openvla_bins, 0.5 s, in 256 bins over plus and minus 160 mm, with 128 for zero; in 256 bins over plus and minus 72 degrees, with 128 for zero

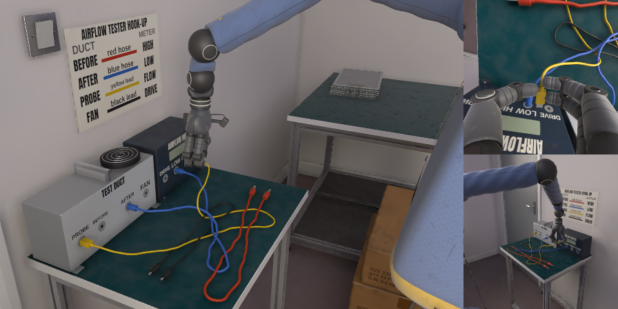R -102 26 1311, -6 91 40, -24 38 -89, 7, tips 0 -16 158, 15 11 159, -15 18 161. Camera 685, 1 -91 -42

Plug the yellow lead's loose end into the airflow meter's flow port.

163 105 207 128 138 133 0 128 128 128 128 128 128 128 128 128
